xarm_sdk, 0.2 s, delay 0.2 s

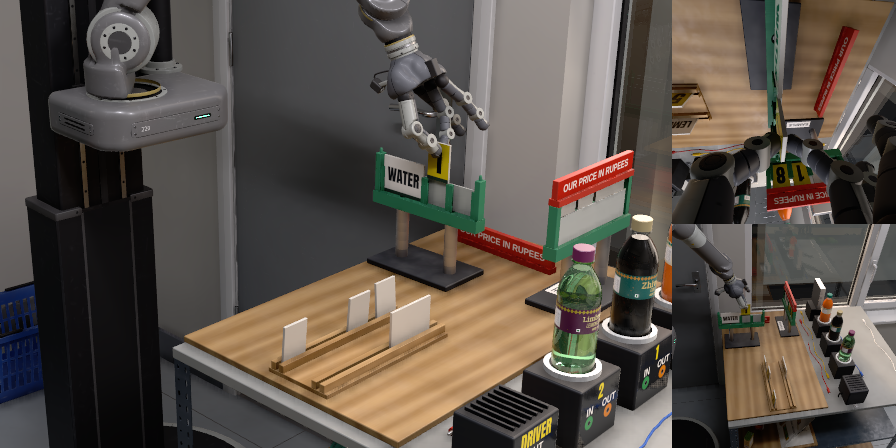R 468 411 276, 39 16 -91, -7 99 15, 1, tips 0 -15 176, 30 100 174, 0 9 178, -30 100 174. Base. Camera 1774 -1085 865, -68 64 -36, 68 73 1
arm.set_servo_cartesian([468.4, 410.6, 276.1, 170.7, 23.2, -179.5])
arm.set_gripper_position(4)
arm.move_thumb(0.0, -14.6, 175.7)
arm.move_index(30.3, 100.0, 173.6)
arm.move_middle(0.0, 9.4, 178.1)
arm.move_ring(-30.3, 99.9, 173.7)
base.move(0.0, 0.0, 0.0)

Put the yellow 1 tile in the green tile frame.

arm.set_servo_cartesian([468.2, 410.7, 267.2, 170.7, 23.2, -179.6])
arm.set_gripper_position(0)
arm.move_thumb(0.0, -9.8, 173.9)
arm.move_index(30.3, 100.3, 172.9)
arm.move_middle(0.0, 2.6, 175.1)
arm.move_ring(-30.3, 99.8, 173.8)
